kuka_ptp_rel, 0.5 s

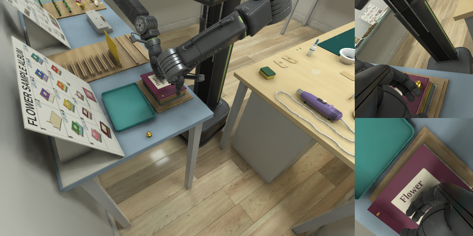R joints 83 11 -113 98 -120 28 27, 448 167 886, 22 95 -22, -5 -21 -98, 18, tips 13 24 105, 20 55 105, 5 54 105, -8 34 56, -18 33 50. L joints 93 49 -119 78 133 -80 -121, 464 277 885, 1 0 -100, 72 69 1, 25, tips 13 -21 104, 20 -58 105, 5 -59 105, -9 -34 56, -18 -33 50. Torso joints 730. Base. Camera 836 664 1368, -44 -46 -77, -73 68 1

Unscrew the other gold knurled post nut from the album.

R: PTP_REL {A1 -0.09, A2 -0.07, A3 -0.04, A4 -0.12, A5 -0.03, A6 -0.03, A7 -0.04}
R: GRIP(22.4)
L: PTP_REL {A1 5.79, A2 -5.18, A3 -9.75, A4 7.53, A5 1.67, A6 4.27, A7 -5.80}
L: GRIP(24.8)
